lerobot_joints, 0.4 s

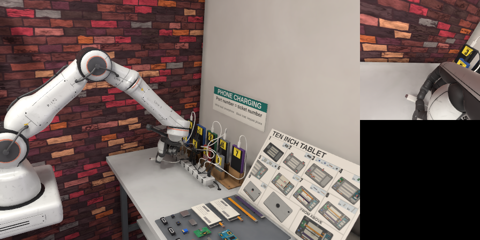R joints 0 44 91 -104 -62 105, 644 178 41, -25 23 -94, 56 83 6, 0, tips 25 58 155, 27 77 157, 9 64 89, -15 61 80, -31 60 72. Torso joints 568. Base. Camera 134 -944 662, 46 83 -32, 88 -48 3
{"j1.pos": 0.4, "j2.pos": 43.8, "j3.pos": 91.5, "j4.pos": -104.1, "j5.pos": -62.3, "j6.pos": 105.4, "grip.pos": 0, "thumb_x.pos": 24.6, "thumb_y.pos": 57.9, "thumb_z.pos": 155.0, "index_x.pos": 26.7, "index_y.pos": 77.3, "index_z.pos": 157.0, "middle_x.pos": 9.2, "middle_y.pos": 64.1, "middle_z.pos": 88.7, "ring_x.pos": -14.6, "ring_y.pos": 60.9, "ring_z.pos": 79.6, "little_x.pos": -31.2, "little_y.pos": 59.7, "little_z.pos": 71.8, "t1.pos": 568.4, "forward.pos": 0.0, "left.pos": 0.0, "turn_left.pos": 0.0}

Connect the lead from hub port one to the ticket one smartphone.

{"j1.pos": 0.2, "j2.pos": 36.2, "j3.pos": 97.8, "j4.pos": -89.2, "j5.pos": -55.5, "j6.pos": 71.4, "grip.pos": 0, "thumb_x.pos": 25.5, "thumb_y.pos": 67.4, "thumb_z.pos": 150.0, "index_x.pos": 27.6, "index_y.pos": 67.8, "index_z.pos": 152.0, "middle_x.pos": 9.2, "middle_y.pos": 63.5, "middle_z.pos": 89.0, "ring_x.pos": -15.0, "ring_y.pos": 61.4, "ring_z.pos": 79.4, "little_x.pos": -30.5, "little_y.pos": 59.6, "little_z.pos": 71.7, "t1.pos": 568.3, "forward.pos": 0.0, "left.pos": 0.0, "turn_left.pos": 0.0}
